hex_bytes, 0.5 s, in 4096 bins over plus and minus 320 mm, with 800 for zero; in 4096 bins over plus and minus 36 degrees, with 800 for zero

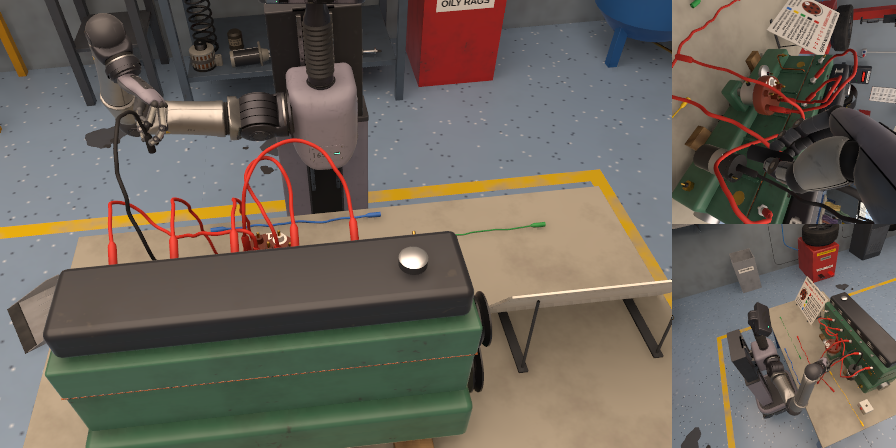R -389 703 916, -21 81 -54, 96 6 -27, 7, tips 14 37 103, 18 57 106, 3 56 107, -9 32 50. Base. Camera 1102, -3 72 69, 100 4 0

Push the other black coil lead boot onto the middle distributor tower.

6C49AC76175A77879CFFF8008008007FE7F47FB8047E57F3800800800800800800
